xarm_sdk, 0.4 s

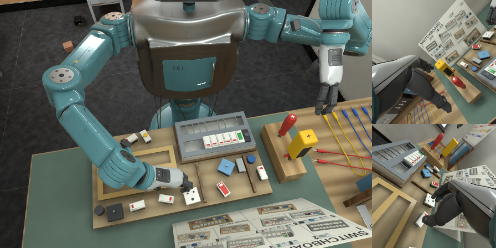R 601 -99 112, 0 0 -100, 4 100 0, 54, tips 15 13 124, 21 81 125, 4 82 125. L 431 309 279, 0 0 -100, -100 0 0, 96, tips 15 12 123, 21 -106 124, 4 -106 125. Camera 842 -78 854, -51 5 -86, 9 100 0
right.set_servo_cartesian([600.7, -99.4, 111.8, -179.9, 0.1, 177.9])
right.set_gripper_position(479)
right.move_thumb(14.9, 12.5, 124.3)
right.move_index(20.7, 81.3, 125.5)
right.move_middle(4.3, 81.9, 125.4)
left.set_servo_cartesian([431.2, 308.9, 279.1, -180.0, 0.0, -90.0])
left.set_gripper_position(850)
left.move_thumb(15.2, 12.0, 123.1)
left.move_index(21.2, -105.7, 124.2)
left.move_middle(4.1, -106.2, 125.3)

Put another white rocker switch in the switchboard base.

right.set_servo_cartesian([614.8, -114.8, 90.7, -179.8, 0.0, 166.5])
right.move_thumb(15.0, 12.7, 124.3)
right.move_index(20.7, 81.2, 125.5)
right.move_middle(4.3, 81.6, 125.4)
left.set_servo_cartesian([431.6, 309.1, 279.0, -180.0, 0.0, -89.9])
